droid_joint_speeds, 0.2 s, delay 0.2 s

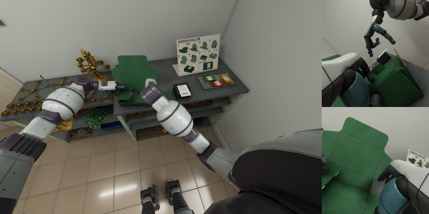R joints 29 12 -31 120 -17 -86 52, 652 -60 129, 29 7 -96, 91 -33 25, 83, tips 22 -13 152, 21 128 153, 9 54 92. L joints 62 36 -54 64 128 -67 -104, 757 131 70, 15 -54 -82, 16 84 -52, 21, tips 23 -29 134, 25 -85 135, 8 -54 93. Torso joints 530. Base. Camera 142 -18 694, 54 -13 -83, -24 -97 0

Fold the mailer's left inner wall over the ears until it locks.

[-0.02, 0.00, 0.00, -0.02, -0.01, 0.03, 0.01, 0.30, 0.000, 0.000, 0.000, 0.000, 0.000, 0.000, 0.000, 0.000, 0.000, 0.00, 0.00, 0.00, 0.00, 0.00, 0.00, 0.00, 0.95, 0.000, 0.000, 0.000, 0.000, 0.000, 0.000, 0.000, 0.000, 0.000, 0.000, 0.000, 0.000, 0.00]
